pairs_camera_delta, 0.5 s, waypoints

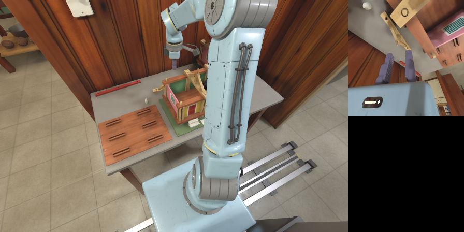R 2 -227 701, 0 58 81, -5 81 -58, 27. Base. Camera 611, 0 -58 -81

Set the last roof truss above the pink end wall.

position x=-26 y=+27 z=+87 rotation rx=+0.2 ry=-10.6 rz=-15.0 | base forward=+0 left=+0 turn_left=+0.0
